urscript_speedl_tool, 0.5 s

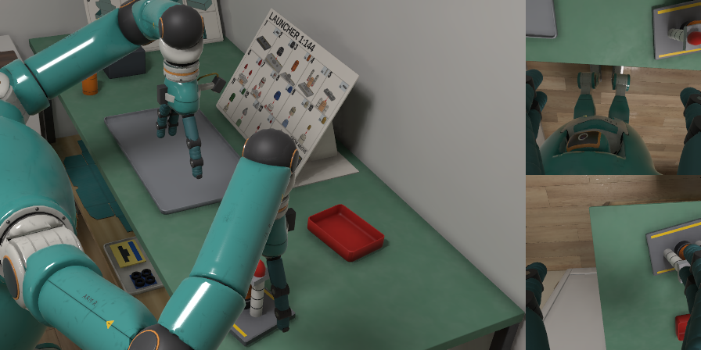R 42 749 824, 0 100 0, -45 0 89, 126, tips 0 -75 146, 12 74 147, -12 74 147. L -104 706 1137, 0 100 0, 45 0 -89, 126, tips 0 75 145, 12 -74 147, -12 -74 147. Base. Camera 1742, 3 55 83, 100 -6 0

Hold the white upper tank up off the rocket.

speedl(in_tool([-0.016, 0.025, 0.046, -0.52, 0.31, 0.50]), a=5) # right
rq_move(0) # right
set_thumb([0.000, 0.000, 0.000]) # right
set_index([0.000, 0.000, 0.000]) # right
set_middle([0.000, 0.000, 0.000]) # right
speedl(in_tool([0.000, 0.000, 0.000, 0.00, 0.00, 0.00]), a=5) # left
rq_move(0) # left
set_thumb([0.000, 0.000, 0.000]) # left
set_index([0.000, 0.000, 0.000]) # left
set_middle([0.000, 0.000, 0.000]) # left
set_base([0.000, 0.000, 0.000])
